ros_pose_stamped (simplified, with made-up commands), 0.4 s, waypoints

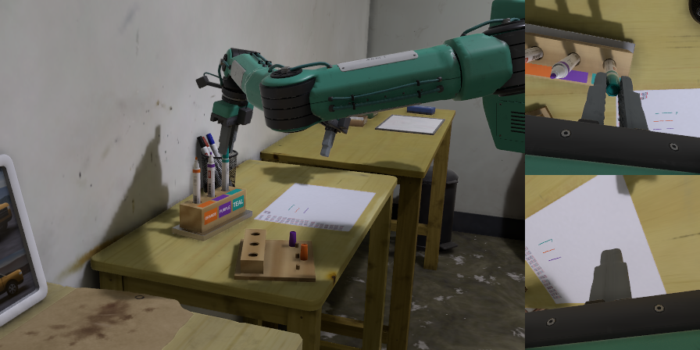R 657 -115 103, 0 43 -90, 0 -90 -43, 0. L 712 270 178, 21 1 -98, 8 -100 1, 14. Camera -248 1451 550, 56 -78 -28, -81 -59 2
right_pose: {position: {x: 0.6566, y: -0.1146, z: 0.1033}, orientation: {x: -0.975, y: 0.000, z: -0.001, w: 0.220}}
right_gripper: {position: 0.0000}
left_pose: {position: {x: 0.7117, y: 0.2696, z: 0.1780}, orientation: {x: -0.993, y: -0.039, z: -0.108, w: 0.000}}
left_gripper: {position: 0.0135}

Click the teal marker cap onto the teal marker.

right_pose: {position: {x: 0.6574, y: -0.1140, z: 0.1025}, orientation: {x: -0.975, y: 0.000, z: 0.000, w: 0.220}}
right_gripper: {position: 0.0004}
left_pose: {position: {x: 0.7119, y: 0.2690, z: 0.1603}, orientation: {x: -0.993, y: -0.039, z: -0.108, w: 0.002}}
left_gripper: {position: 0.0002}
